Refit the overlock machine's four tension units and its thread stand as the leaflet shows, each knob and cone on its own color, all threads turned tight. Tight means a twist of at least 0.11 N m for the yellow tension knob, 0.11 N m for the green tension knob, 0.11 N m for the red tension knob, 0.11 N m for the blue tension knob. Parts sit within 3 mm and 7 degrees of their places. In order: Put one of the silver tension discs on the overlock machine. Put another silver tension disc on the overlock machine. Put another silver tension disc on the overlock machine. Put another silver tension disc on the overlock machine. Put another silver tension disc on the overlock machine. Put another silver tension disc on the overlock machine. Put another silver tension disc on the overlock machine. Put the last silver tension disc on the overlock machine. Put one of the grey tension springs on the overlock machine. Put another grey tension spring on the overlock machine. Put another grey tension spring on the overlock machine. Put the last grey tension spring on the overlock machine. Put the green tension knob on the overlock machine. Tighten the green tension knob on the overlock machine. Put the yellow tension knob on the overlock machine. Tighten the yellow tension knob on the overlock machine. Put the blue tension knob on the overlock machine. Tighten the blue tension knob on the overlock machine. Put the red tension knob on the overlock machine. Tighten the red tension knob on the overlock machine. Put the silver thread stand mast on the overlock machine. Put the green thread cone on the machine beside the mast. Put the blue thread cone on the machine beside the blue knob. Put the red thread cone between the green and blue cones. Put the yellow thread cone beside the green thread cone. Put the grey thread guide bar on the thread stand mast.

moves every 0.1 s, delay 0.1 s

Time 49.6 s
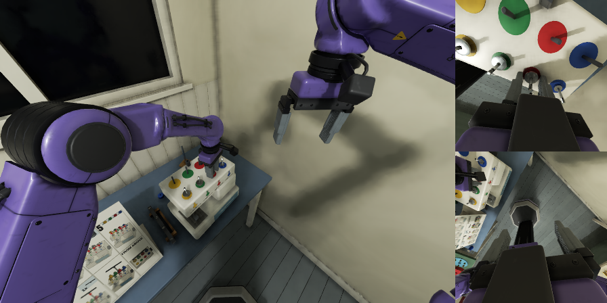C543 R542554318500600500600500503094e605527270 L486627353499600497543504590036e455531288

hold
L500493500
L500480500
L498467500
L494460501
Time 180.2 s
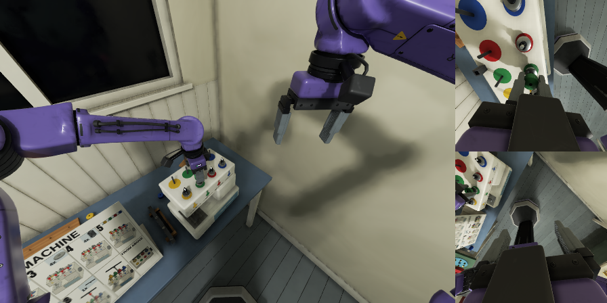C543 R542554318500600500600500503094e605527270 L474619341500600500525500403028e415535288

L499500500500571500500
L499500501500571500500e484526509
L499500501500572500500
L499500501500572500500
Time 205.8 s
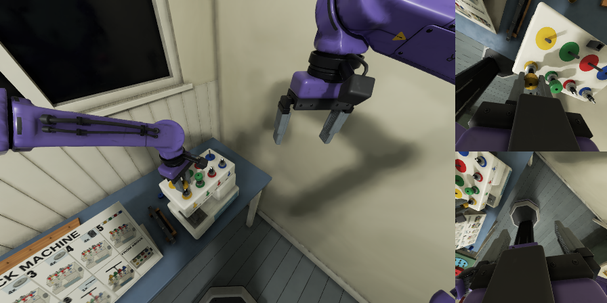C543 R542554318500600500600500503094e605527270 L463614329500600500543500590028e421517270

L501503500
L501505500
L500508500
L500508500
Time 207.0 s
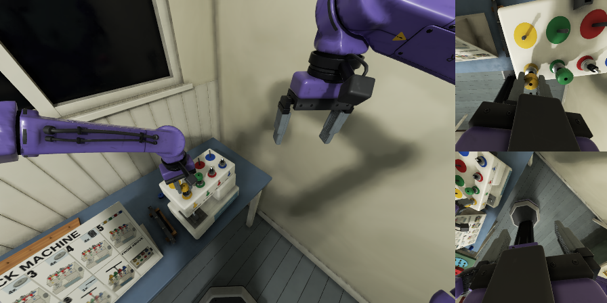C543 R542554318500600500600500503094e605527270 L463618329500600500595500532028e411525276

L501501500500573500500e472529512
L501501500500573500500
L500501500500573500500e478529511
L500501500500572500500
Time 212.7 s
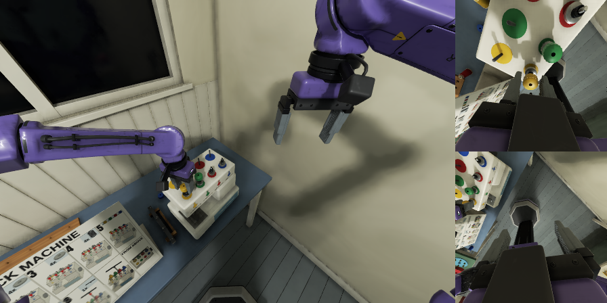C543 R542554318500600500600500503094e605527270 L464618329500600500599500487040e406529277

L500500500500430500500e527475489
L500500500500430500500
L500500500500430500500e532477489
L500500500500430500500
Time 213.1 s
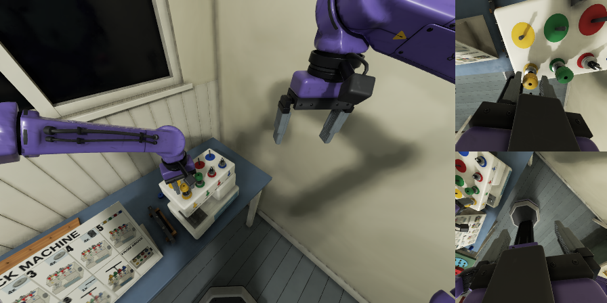C543 R542554318500600500600500503094e605527270 L464618329500600500577500563040e417521274

L500500500500430500500e535481488
L500500500500430500500
L500499500500430500500
L499499500500430500500e539487487
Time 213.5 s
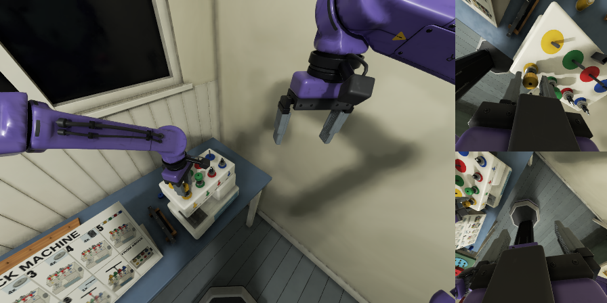C543 R542554318500600500600500503094e605527270 L464619329500600500507500600040e429515270

L500499500500433500500
L500500500500452500500
hold
L500500500500492500500
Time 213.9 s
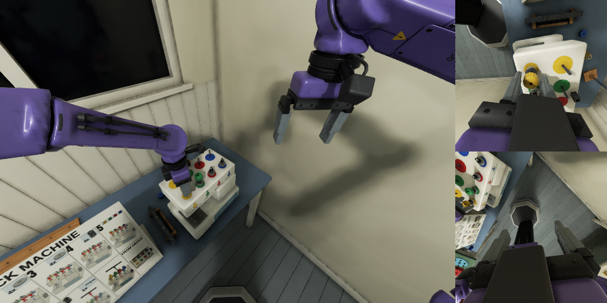C543 R542554318500600500600500503094e605527270 L463618329500600500442500581040e439512267

L499500500501499500460
hold
hold
hold
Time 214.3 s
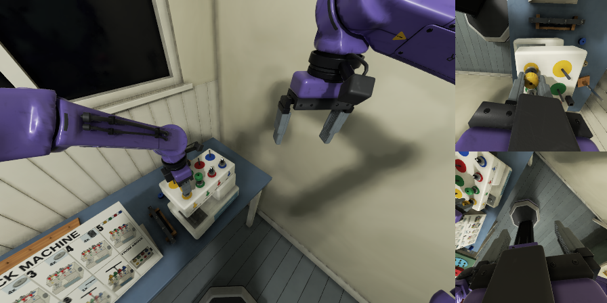C543 R542554318500600500600500503094e605527270 L463618329500600500439500579028e440512266

L500500500500504500500
L500500500500523500500
L500500500500544500500
L500500500500562500500
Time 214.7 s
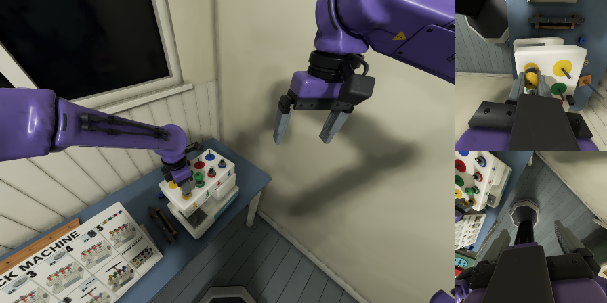C543 R542554318500600500600500503094e605527270 L463618329500600500449500586028e436513267

L499500500500568500500e462511511
L499500500500570500500
L499500500500570500500e459517513
L499500501500570500500
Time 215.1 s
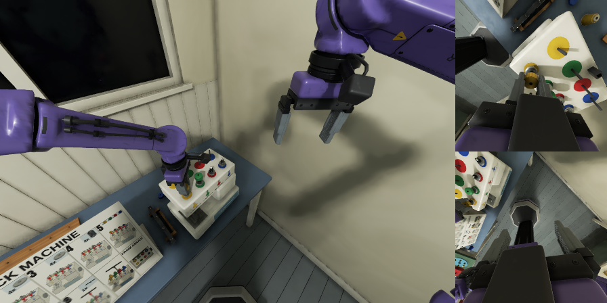C543 R542554318500600500600500503094e605527270 L463618329500600500524500597028e424517271

L499500501500570500500e462522513
L500500501500570500500
L500500501500570500500e466525512
L500500501500570500500
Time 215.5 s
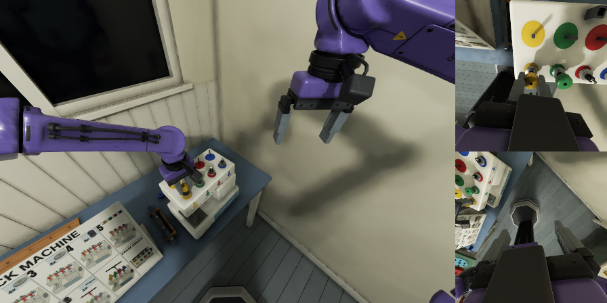C543 R542554318500600500600500503094e605527270 L463618329500600500587500550028e412524275

L500500502500570500500
L500500502500570500500e474527511
L500500502500571500500
L501500502500571500500
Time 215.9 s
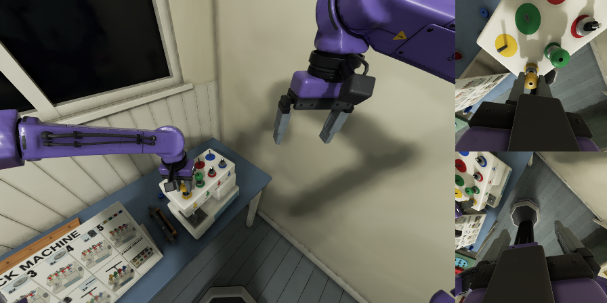C543 R542554318500600500600500503094e605527271 L463618329500600500596500471028e403533279

L501500501500571500500e481527509
L501500501500570500500
L501500501500570500500
L501500501500570500500e487525507
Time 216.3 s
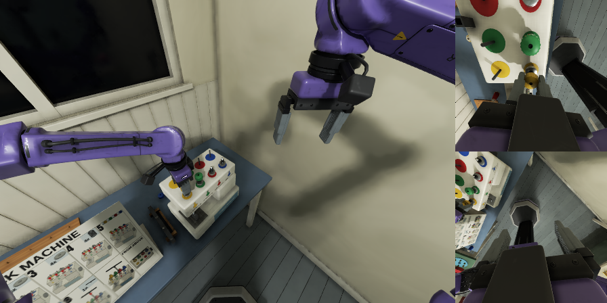C543 R542554318500600500600500503094e605527270 L463619329500600500545500411028e398541281

L501500501500570500500
L501500501500570500500
L501500500500571500500e492524507
L501500500500571500500
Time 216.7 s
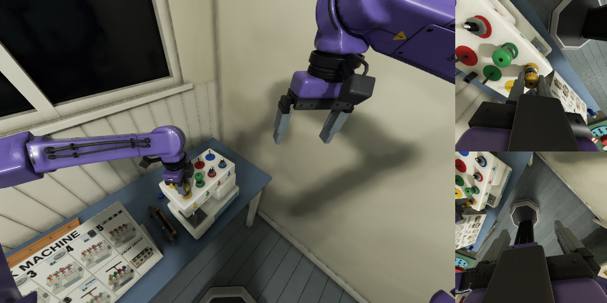C543 R542554318500600500600500503094e605527270 L463618329500600500467500406028e394549283

L501501500500571500500
L501501500500570500500e495521505
L501501500500570500500
L501501500500570500500
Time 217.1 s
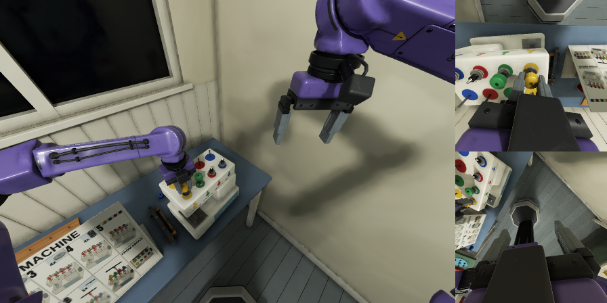C543 R542554318500600500600500503094e605527270 L463618329500600500409500460028e392556285

L501501500500571500500e497520505
L500501499500571500500
L500501499500571500500e497522504
L500501499500571500500
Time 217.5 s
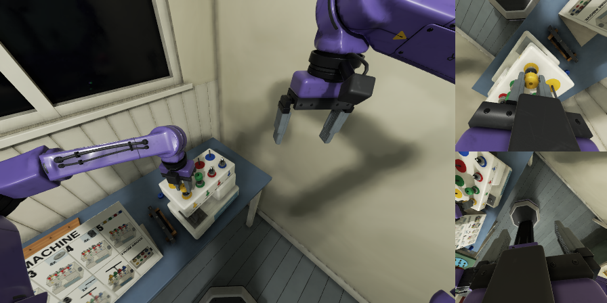C543 R542554318500600500600500503094e605527270 L463619329500600500408500539028e391562286

L500501500500570500500
L499501500500570500500e500519504
L499501500500567500500
L499501500500548500500
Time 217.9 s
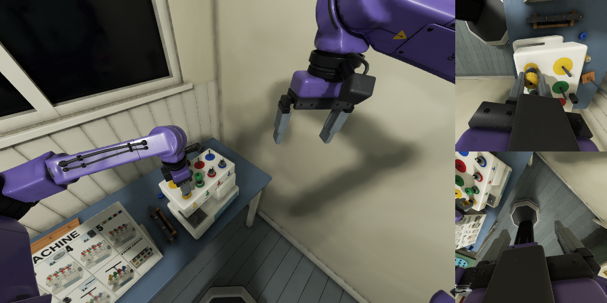C543 R541554318500600500600500503094e605527270 L463619329500600500464500593028e390568287

L499501500500526500500
hold
hold
hold
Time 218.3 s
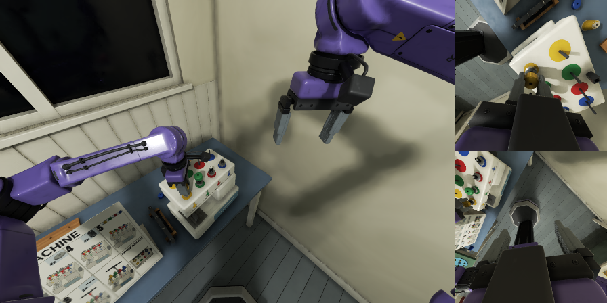C543 R541554318500600500600500503094e605527270 L463619329500600500496500600028e390570288

L499501501500500500513
hold
hold
hold
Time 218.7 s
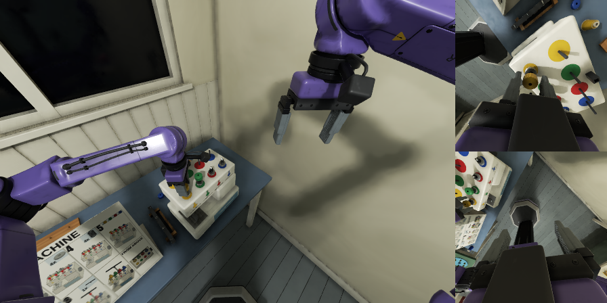C543 R542554318500600500600500503094e605527270 L463619329500600500497500600041e391570287

L501499499500496500500
L501499499500477500500e501496500
L500500499500455500500
L500500500500438500500
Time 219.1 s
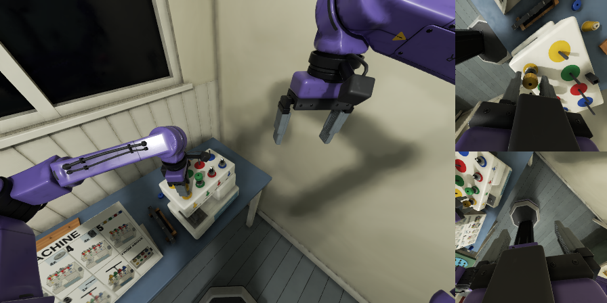C543 R542554318500600500600500503094e605527270 L463619329500600500484500599041e390569287

L500500500500432500500e501482497
L500499500500430500500
L500499500500430500500e502483497
L500499500500429500500
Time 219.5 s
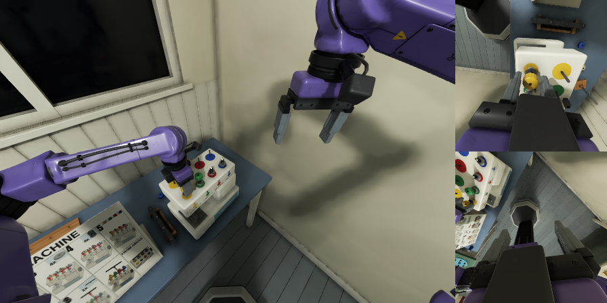C543 R542554318500600500600500503094e605527270 L463619329500600500420500560041e391562286

L500500500500430500500
L500500500500429500500e504481497
L500500499500430500500
L500500499500430500500
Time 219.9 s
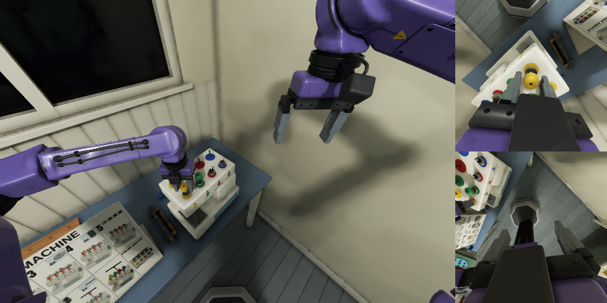C543 R542554318500600500600500503094e605527270 L463619329500600500402500483041e392556285

L500500499500430500500e506480496
L500499500500429500500
L500499500500429500500e507481496
L500499501500429500500
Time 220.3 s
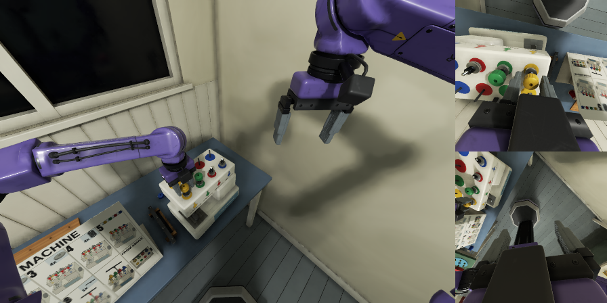C543 R542554318500600500600500503094e605527270 L463619329500600500445500417041e394549283

L500500500500430500500
L500500500500430500500e511478494
L500500500500430500500
L500500500500430500500
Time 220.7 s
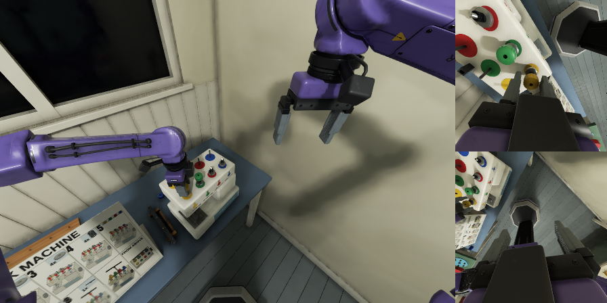C543 R542554318500600500600500503094e605527270 L463619329500600500522500403041e398542282

L500499500500430499500e515476493
L500499500500430500500
L500499500500429500500e517476492
L500500500500429500500
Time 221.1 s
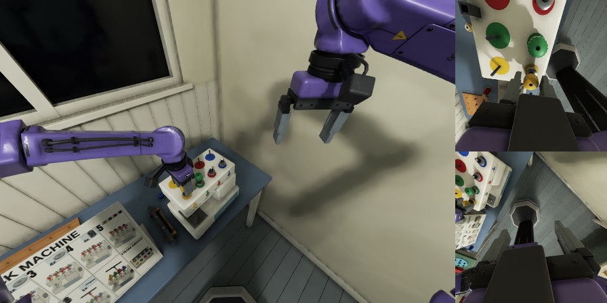C543 R542554318500600500600500503094e605527270 L463619329500600500586500449041e403533279

L500500500500429500500
L500500500500430500500e525475489
L500499500500430500500
L500499500500430500500
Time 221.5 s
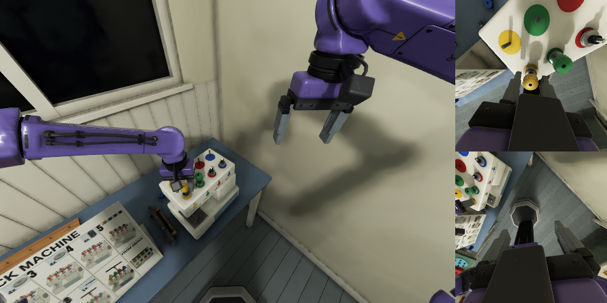C543 R542554318500600500600500503094e605527270 L463619329500600500596500528041e412525276

L500499500500430500500e532477488
L500500500500430500500
L500500500500430500500
L500500500500430500500e537483487
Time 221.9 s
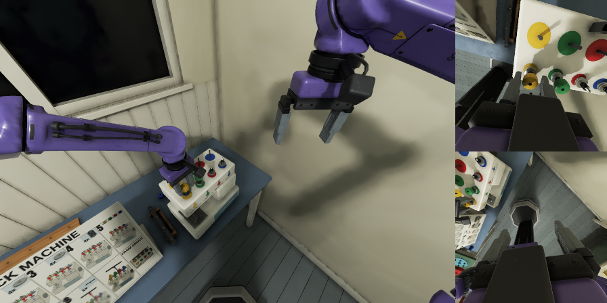C543 R542554318500600500600500503094e605527270 L464619329500600500546500589041e423517272

L500499500501430500500
L500499500501430500500e537488488
L500500499500434500500
L500500500500452500500e531494492
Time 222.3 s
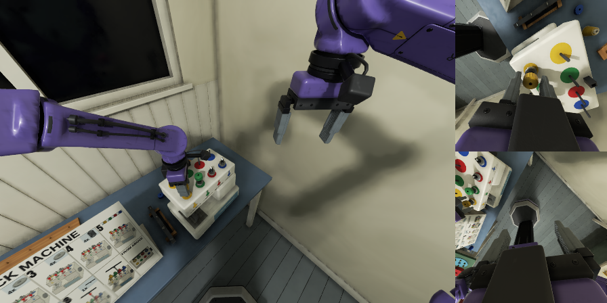C543 R542554318500600500600500503094e605527270 L463619329500600500467500594041e436513268

hold
hold
L499500500500499500460
hold
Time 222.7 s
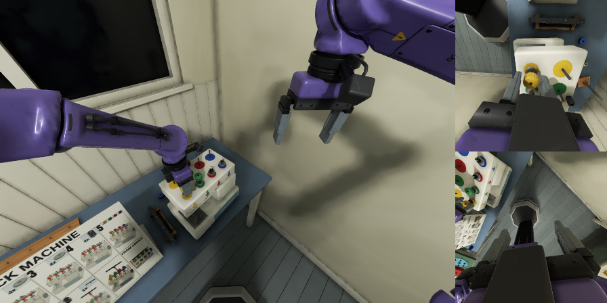C543 R542554318500600500600500503094e605527270 L463619329500600500439500579035e441512266

hold
hold
L499500500500504500500
L499500499500523500500
L499500499500545500500
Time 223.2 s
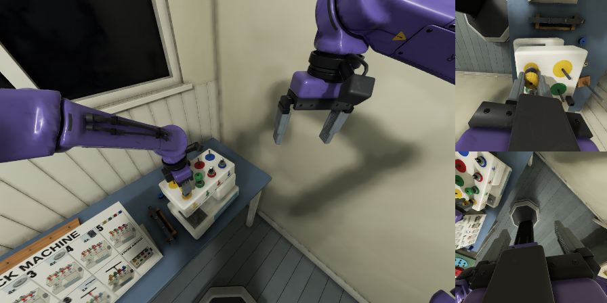C543 R541554318500600500600500503094e605527270 L463619329500600500441500580027e440512267

L499500500500562500500e465508510
L499500500500569500500
L499500500500570500500e458514513
L499500500500570500500
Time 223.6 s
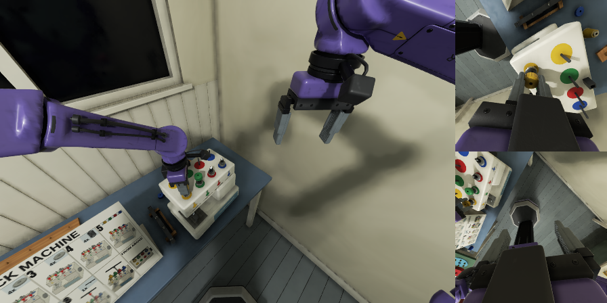C543 R542554318500600500600500503094e605527270 L463619329500600500504500600027e428515270

L499500501500570500500
L499500501500570500500e462521513
L499500501500570500500
L499500502500570500500e464526513
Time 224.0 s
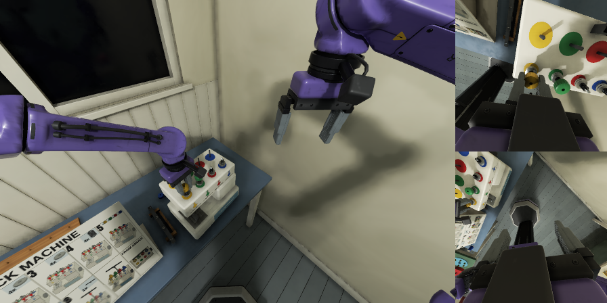C543 R542554318500600500600500503094e605527271 L463619329500600500575500566027e416521274

L499500502500570500500
L500500502500570500500e470528512
L500500502500570500500
L500500502500571500500e476529511
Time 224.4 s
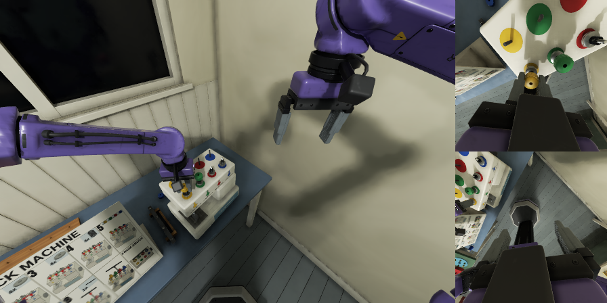C543 R542554318500600500600500503094e605527271 L463619328500600500600500491027e406530278

L501501502500571500500
L501501502500571500500e481528510
L501501502500570500500
L501501502500570500500e485526509
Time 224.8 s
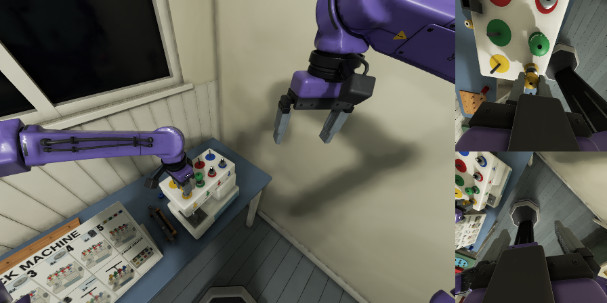C543 R542554318500600500600500503094e605527271 L463619329500600500562500421027e399539281

L502501501500570500500
L502501501500570500500e489525508
L502501501500570500500
L502501500500570500500e492524507
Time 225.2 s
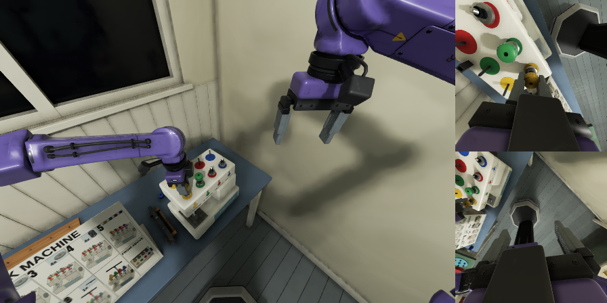C543 R542554318500600500600500503094e605527270 L463619329500600500486500401027e395547283

L502501500500571500500
L502501500500571500500e494523506
L502501500500571500500
L501501499500570500500e496523506
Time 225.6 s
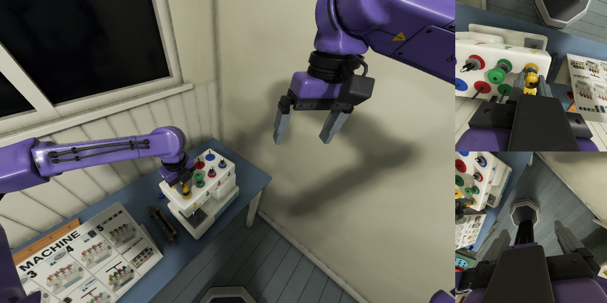C543 R542554318500600500600500503094e605527270 L463619329500600500418500442027e393554284

L501501499500570500500
L501501499500571500500
L500501499500571500500e497520504
L500501499500571500500
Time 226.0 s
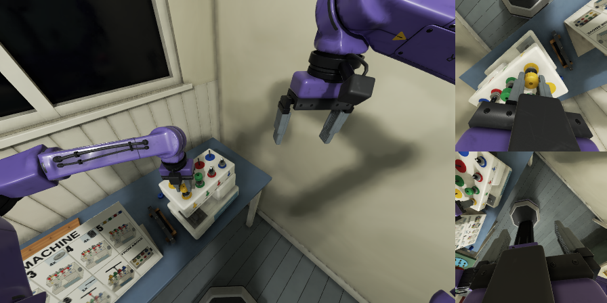C543 R542554318500600500600500503094e605527270 L463619329500600500402500519027e391560286

L500501499500570500500
L500501499500570500500e499520504
L499501499500571500500
L499501500500567500500
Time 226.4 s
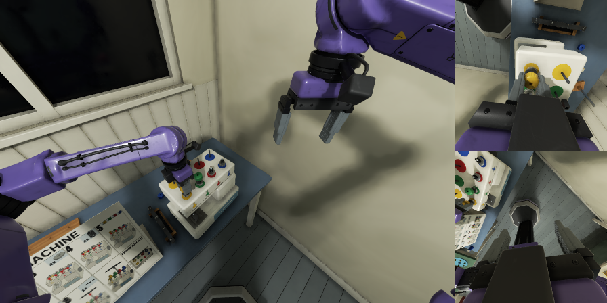C543 R541554318500600500600500503094e604527270 L463619329500600500446500584027e390567287

L499501500500548500500
L499501500500526500500
hold
hold
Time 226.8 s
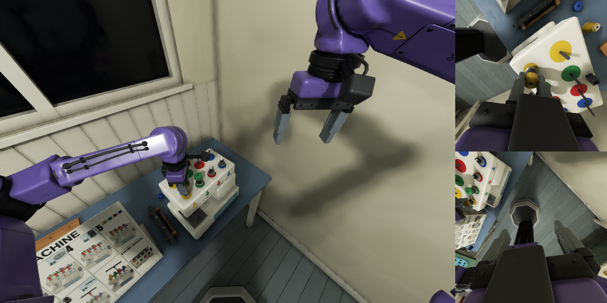C543 R541554318500600500600500503094e604527271 L463619329500600500496500600027e390570288

hold
L498501501500500500513
hold
L499501500
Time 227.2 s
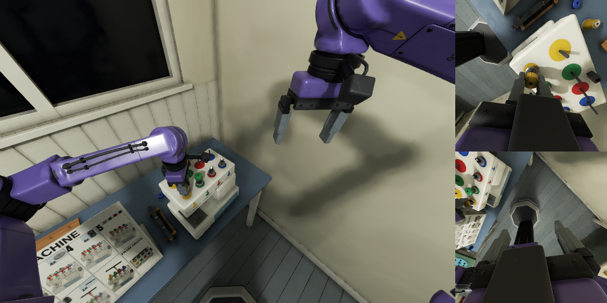C543 R541554318500600500600500503094e605527270 L463619329500600500497500600041e390570287

hold
L501499499500496500500
L501499499500477500500e501496500
L501500500500455500500
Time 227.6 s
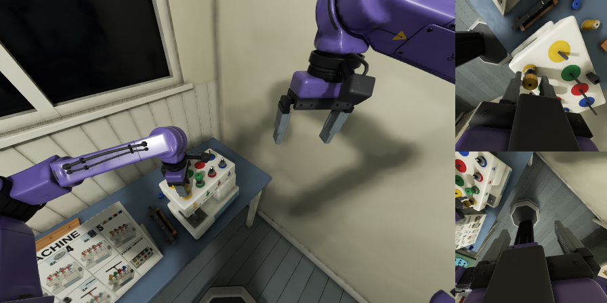C543 R542554318500600500600500503094e605527270 L463619329500600500495500600040e390569287

L500500500500438500500
L500500500500431500500e502483498
L500499499500430500500
L500500499500430500500
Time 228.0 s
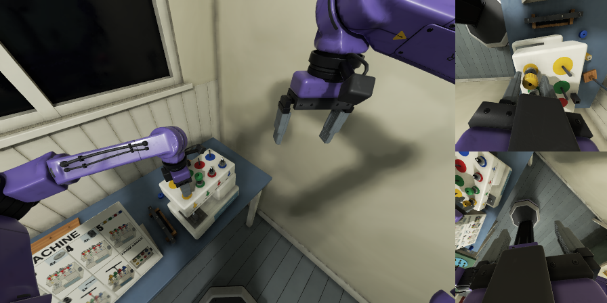C543 R542554318500600500600500503094e605527270 L463619329500600500433500574040e391564287

L500500500500430500500e503482497
L500500500500430500500
L500499500500429500500
L500499500500429500500e504481496
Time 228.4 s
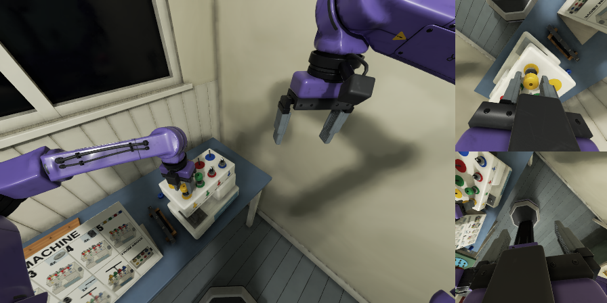C543 R542554318500600500600500503094e605527270 L463619329500600500400500503040e392557285

L500499500500429500500
L500500500500430500500
L500500500500430500500e507480496
L500500500500430500500
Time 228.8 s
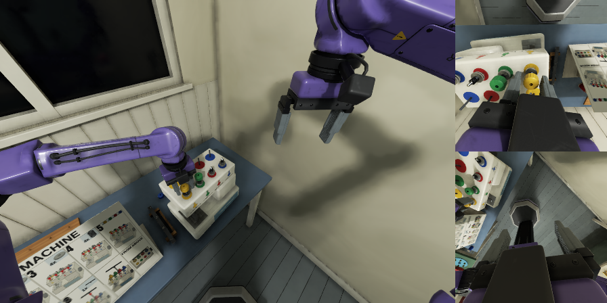C543 R542554318500600500600500503094e605527270 L463619329500600500429500429040e394551284

L500500500500430500500e509480496
L500499500500430500500
L500499500499429500500e511477494
L500499500499429500500
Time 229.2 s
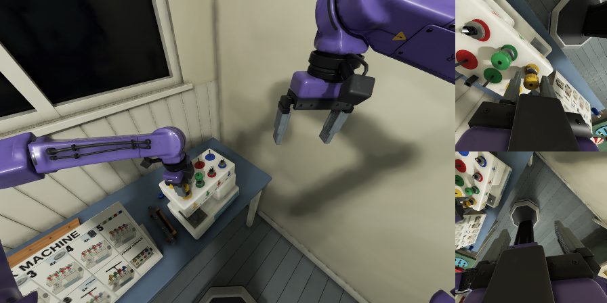C543 R542554318500600500600500503094e605527270 L463619329500600500502500400040e397543282

L500500500500429500500e513478494
L500500500500430500500
L500500499500430500500
L500499500500430500500e520474491
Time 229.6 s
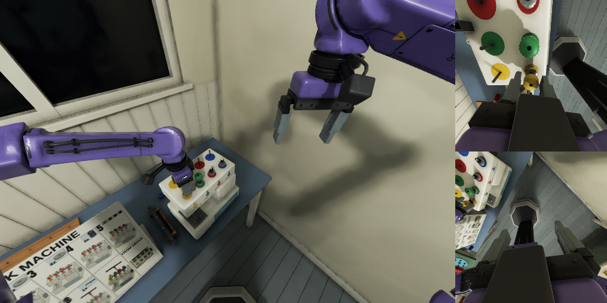C543 R542554318500600500600500503094e605527270 L464619329500600500574500433040e402535280

L500499500500430500500
L500500500500430500500e523475491
L500500500500430500500
L500500500500430500500e528476489
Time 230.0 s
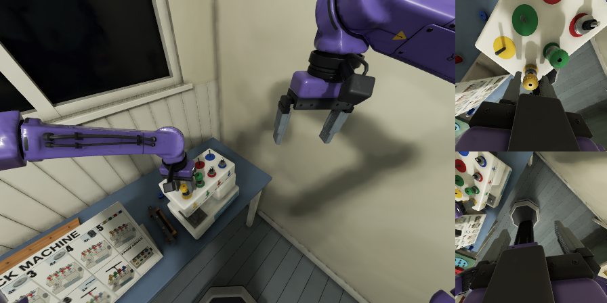C543 R542554318500600500600500503094e605527270 L463619329500600500600500508040e410527277

L500500500500430500500
L500499500500429500500e532478488
L500499500500429500500
L500499500500430500500
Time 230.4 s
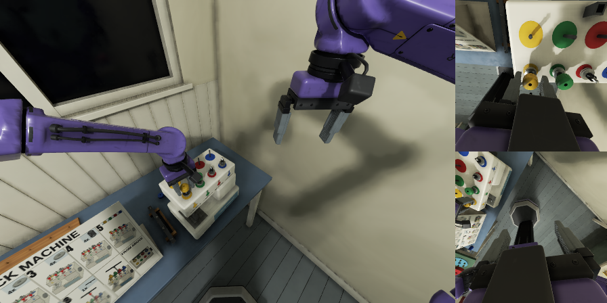C543 R542554318500600500600500503094e605527270 L464619329500600500563500578040e421519273

L499500500500430500500e538484487
L500500500500430500500
L500500500500430500500e538489488
L500500500500434500500
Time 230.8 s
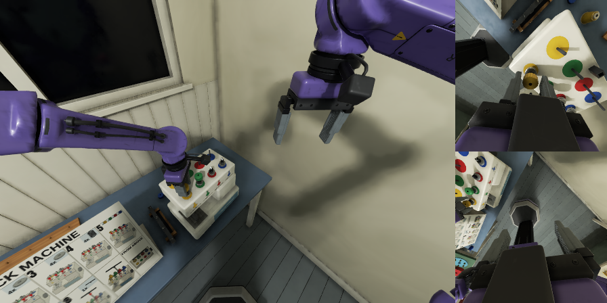C543 R542554318500600500600500503094e605527270 L463619329500600500487500599040e434514269

L500500500500453500500
L500500500501474500500
hold
L499500500500498500460
